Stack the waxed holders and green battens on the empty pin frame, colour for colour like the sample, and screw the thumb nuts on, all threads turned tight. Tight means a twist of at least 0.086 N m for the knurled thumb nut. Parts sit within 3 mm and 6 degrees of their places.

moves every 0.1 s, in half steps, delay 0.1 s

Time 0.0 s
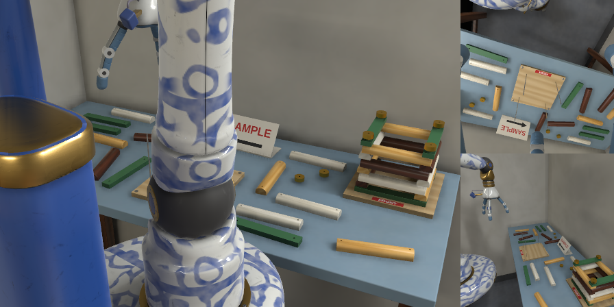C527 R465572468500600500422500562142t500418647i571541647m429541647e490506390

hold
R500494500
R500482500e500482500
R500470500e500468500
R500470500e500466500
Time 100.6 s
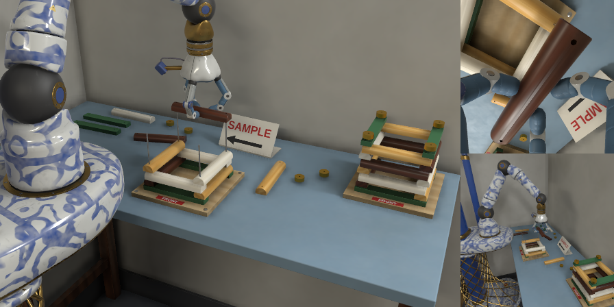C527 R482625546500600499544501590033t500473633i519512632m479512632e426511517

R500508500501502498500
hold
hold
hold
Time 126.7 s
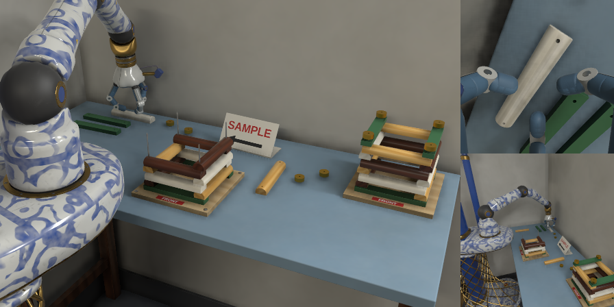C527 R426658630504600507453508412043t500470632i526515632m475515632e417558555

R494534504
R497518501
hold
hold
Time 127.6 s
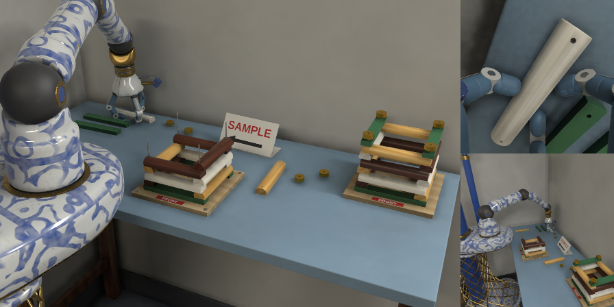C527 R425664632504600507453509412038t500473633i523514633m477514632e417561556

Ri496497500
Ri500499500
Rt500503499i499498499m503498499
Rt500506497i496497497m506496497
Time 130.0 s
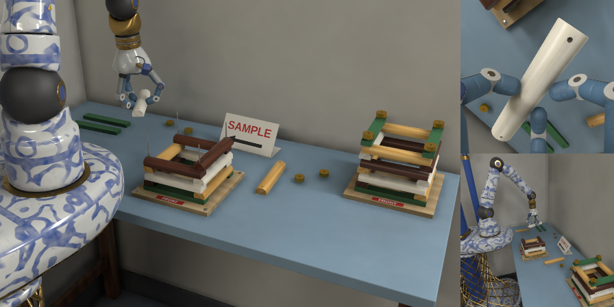C527 R443624560507600500400507504030t500473633i516512631m482512631e414506509

R529476394497548497500
R526486403497544497500
R520492429496534499500
R513496454496522499500
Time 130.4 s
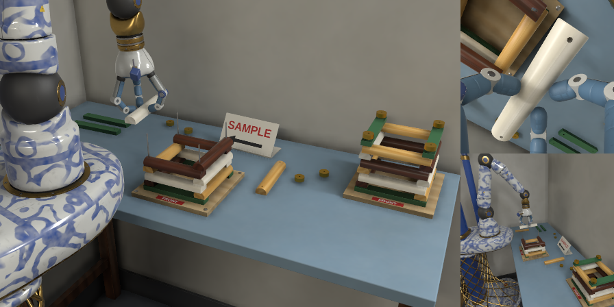C527 R448619539507600498407508536030t500473633i516512631m482512631e415500490

R508500475496512499500
R504500489498506499500
R501500496
hold
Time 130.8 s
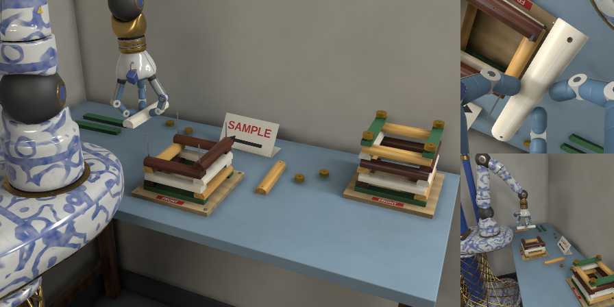C527 R449619534508600496410509544030t500473633i516512631m482512631e415500486

hold
R515502505501500498500
R530504510
R538508513
R538512513502500501500
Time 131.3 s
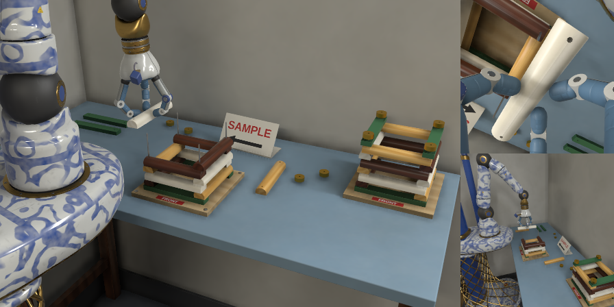C527 R453620535508600496411509544030t500473633i516512631m482512631e416500491

R525516508
R509516503
R500516500
R500514500
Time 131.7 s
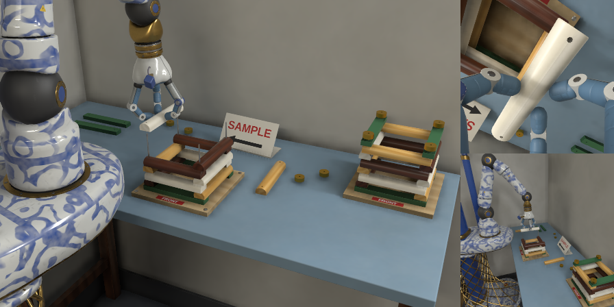C527 R458623537508600497410509544030t500473633i516512631m482512631e417502496

hold
hold
hold
R500500500
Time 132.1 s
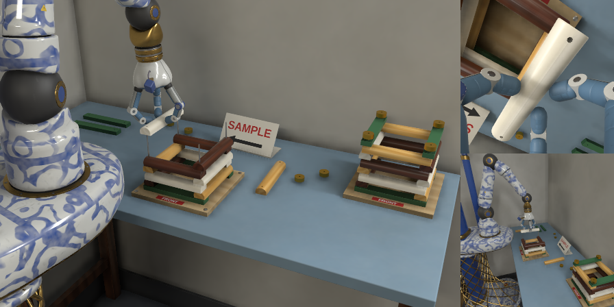C527 R458624537508600497410509544030t500473633i516512631m482512631e417502497

R500504500
R500518500
R500536500
R500552500
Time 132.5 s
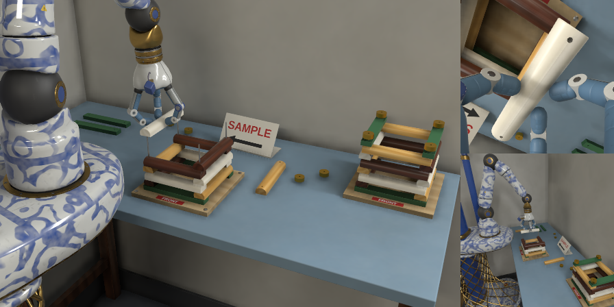C527 R458626536508600497410509544030t500473633i516512631m482512631e418502498

R500558500e509522556
R500546500503502499500e508518545
R500528500m502497499
R501512498t500503498i501498499m499499499
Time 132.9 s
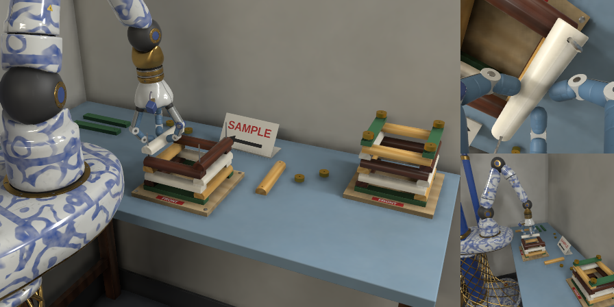C527 R458638537508600497411509544030t500473633i516512631m482512631e420507510

Rt500498500i507501501m494501501
Rt500495501i511503502m491503502
Rt500494501i511504502m491504502
Rt500496500
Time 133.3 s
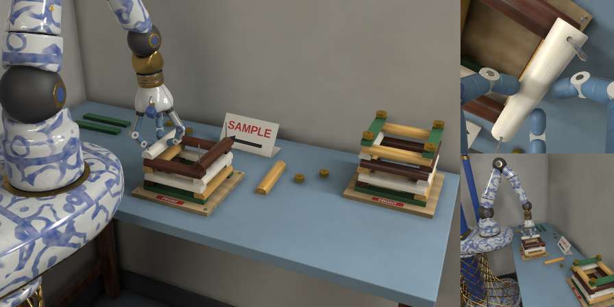C527 R458639537508600497411509544037t500471633i522513632m477513632e420507510

Rt500499499m498501500
Ri501500500
hold
hold
R500480500i499500500m501499500
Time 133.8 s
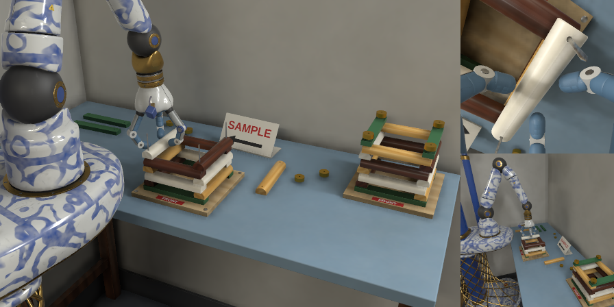C527 R458639537508600497411509544048t500468633i528516633m473516633e420507510

R500458500t500502500i496498499m504498499
R504432499i498499500m502499500
R519416500499498502500i498499499m502499499
R554426497t500503498i496498498m504498498
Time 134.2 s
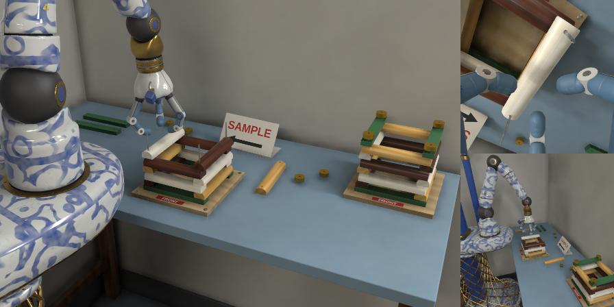C527 R459626537508600498411508544043t500470633i526515632m475515632e418502498

R588448496499498504500t500498501i499500500m500500501
R606474497501498504500t500502499i497498499m502499499
R615492496501498504500t500500501i502501501m498501501
R618500495501498504500
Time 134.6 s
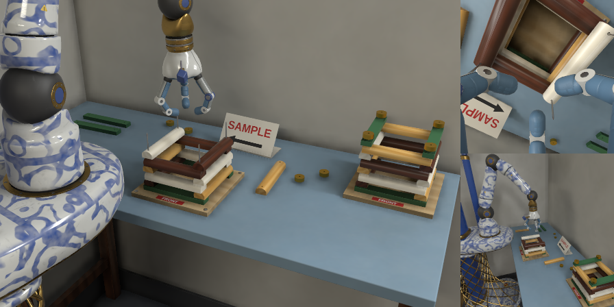C527 R480619535505600498410505543039t500471632i523514632m477514631e425504502

R620502496501498503500m498501501
R618504495501498503500e567540546
R614510494501498503500e571546540
R594542497e572550537
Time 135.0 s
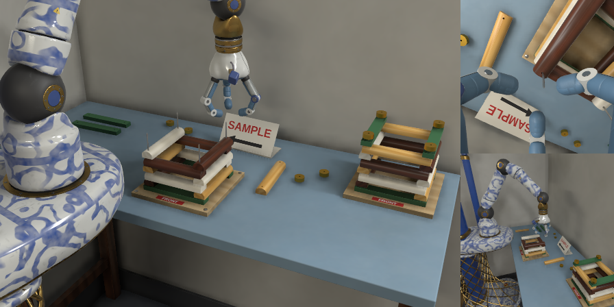C527 R505620534501600498409502541042t500471633i525515632m475515632e440513512

R571578496502500501500e573556535
R551598498e568560531
R540606499503500499500e565564528
R532604498503500499500
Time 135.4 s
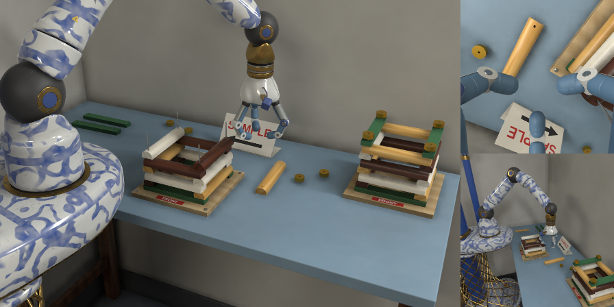C527 R518639533499600499409500541042t500471633i526515632m475515632e455526519

R526596498
R515574499
R506550500
R499524502
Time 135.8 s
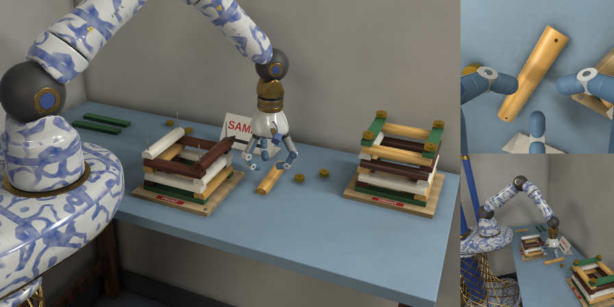C527 R522655533499600500409500541042t500471633i526515632m475515632e464536521

hold
hold
R500500500
R499504502
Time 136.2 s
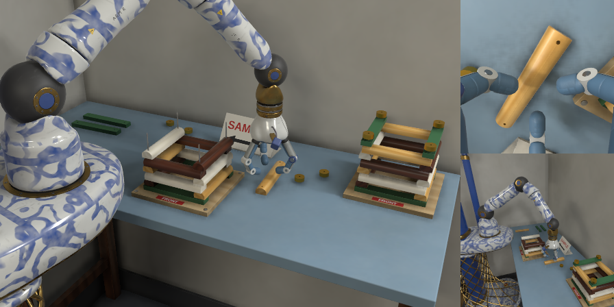C527 R521656533500600500409500541042t500471633i526515632m475515632e464536521

R502520507
R506534515
R504538512
R502532507
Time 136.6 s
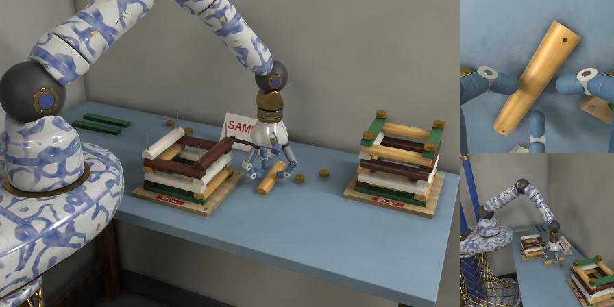C527 R522661535500600500409500541042t500471633i526515632m475515632e465540522

R501518503
hold
R500500500
R500500500500498500500
hold
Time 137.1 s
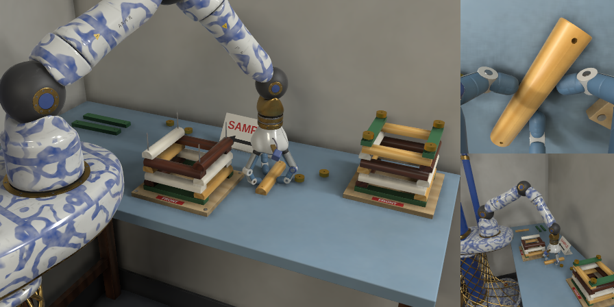C527 R522664536500600500409500541042t500471633i526515632m475515632e467543523

Rt500504500i498499500m502499500
Rt500506500i496498500m504498500
Rt500502500
Rt500499500i496497500m499500500
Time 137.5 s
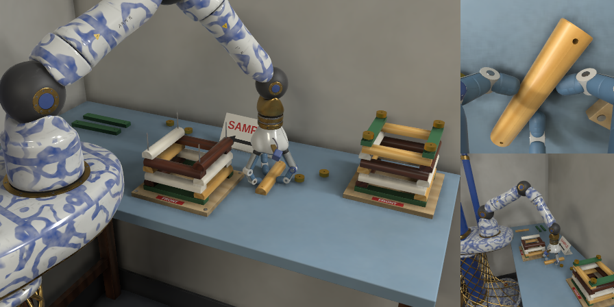C527 R523664536500600500408500540038t500474633i524515633m477514633e467543523

Ri496497500
Ri496497500
Ri500499500m501499500
Rt500504498i498498498m504497498
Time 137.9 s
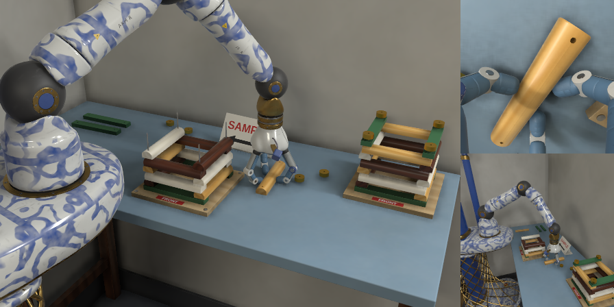C527 R522664536500600500408500540038t500472633i520513633m476514633e467543523

R500500500t500506498i496496497m507496497
R500486500t500505498m505497498e492494504
R500468500t500505498m503497499
R498440499500502500500
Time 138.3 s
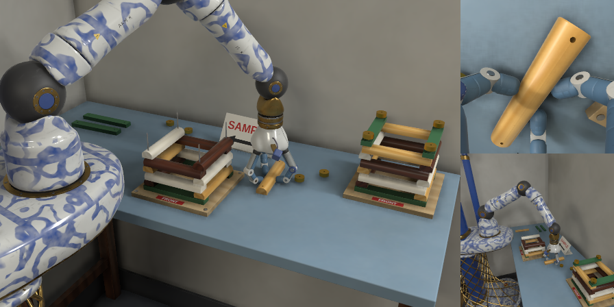C527 R523662536500600500408500540033t500473633i519513632m480513631e466541523

R496416501500504500500
R488396504500512500500i498496498m501496499
R482386509499520502500e446442491
R478382509499524502500e440444491
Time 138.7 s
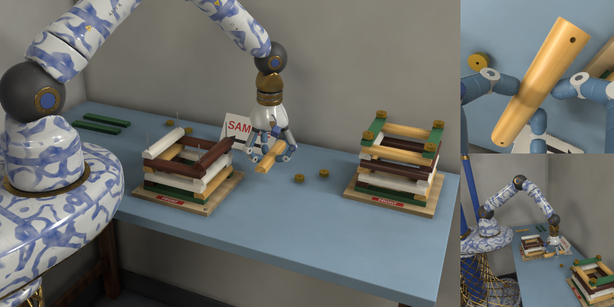C527 R521644536501600500411501546033t500473633i519513632m480513631e457529520

R470384513499530502500
R454406518499548502500
R438434528499566502500i499495498m500496499
R423466534497582501500
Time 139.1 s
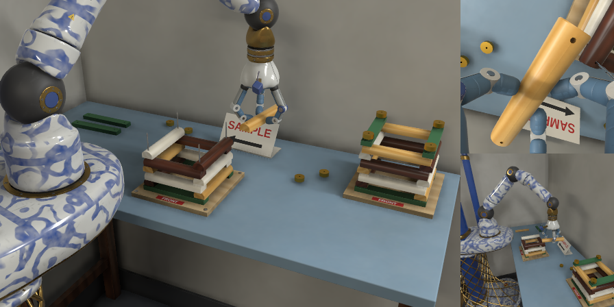C527 R513622540501600501428500570033t500473633i518513632m480513631e443518518

R414488537497590501500e430484521
R411498538499594502500e429488523
R413500539499592502500e433490518
R416500537499590502500e435494512
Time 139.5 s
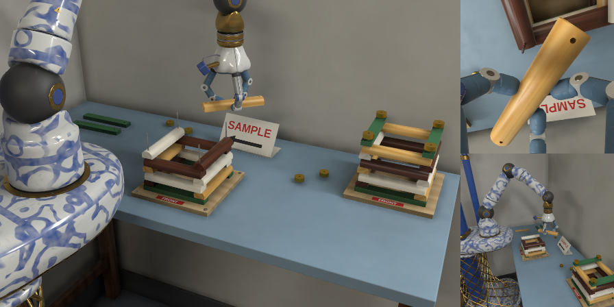C527 R497619547501600500478500597033t500472633i518512631m480513631e431515521

R423500534499582502500e440498509
R444500523499560502500e458500507
R466500514499538502500e473500506
R483500507499520502500
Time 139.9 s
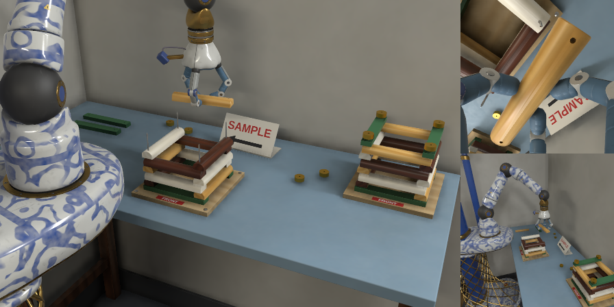C527 R481619554500600500538500593033t500472633i518512631m480513631e417514523

R491500503499508502500
R496500501500502500500
hold
hold
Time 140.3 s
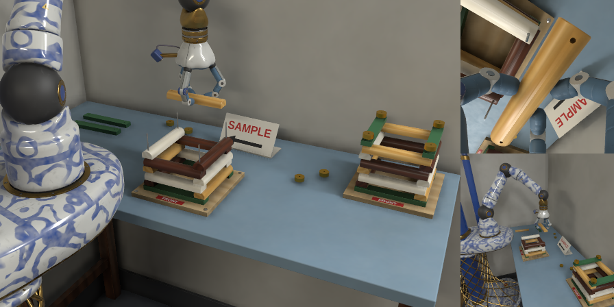C527 R479619555500600500544500590033t500472633i518512631m480513631e416514524

R507504485500502500500
R512508470
R515512461
R515516461t500506497i500495499m499496499
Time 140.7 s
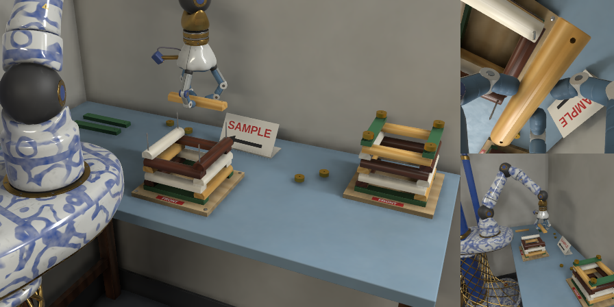C527 R481620551500600500544500590033t500472633i518512631m480513631e418514522

R509518473498502499500
R504520489
R501518498
R500514500
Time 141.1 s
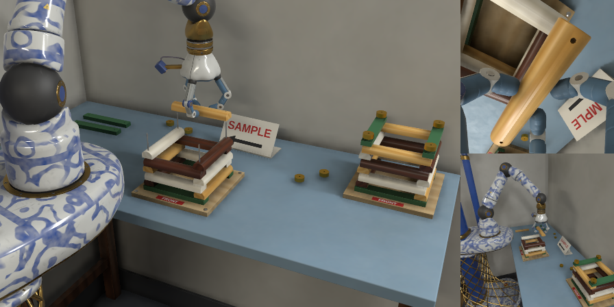C527 R482624546500600499545501589033t500473632i519512632m479513631e420514523

R500508500
hold
hold
hold
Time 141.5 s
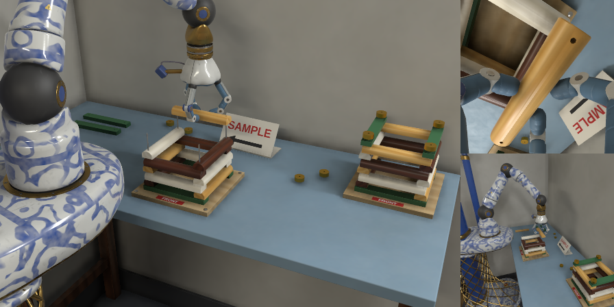C527 R482626546500600499545501589033t500473632i519512632m479513631e420515524

R500512500
R500528500
R500536500
R500536500
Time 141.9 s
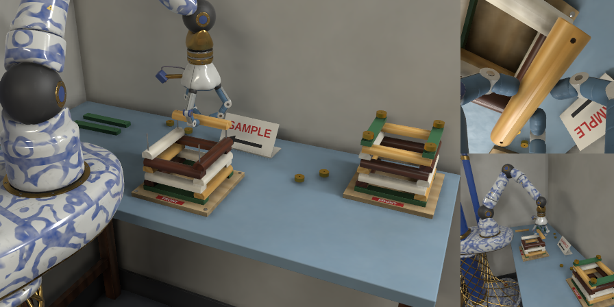C527 R482631546500600499545501589033t500473632i519512632m479513631e422517526

R500530500
R500520500t500504498i499496499m500497500
Rt500502499i500499500m500499500
R500502500t500499500i501500500m499500500
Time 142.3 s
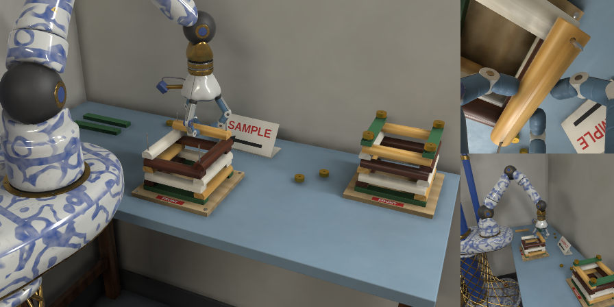C527 R482636546500600499545501589033t500472632i519512632m479513632e424519528

Rt500499500i501501500m499501500
Rt500498500i502501500m498501500
Rt500498500i503501500m497501500
Rt500495500i506503500m495502500
Rt500497500i506503500
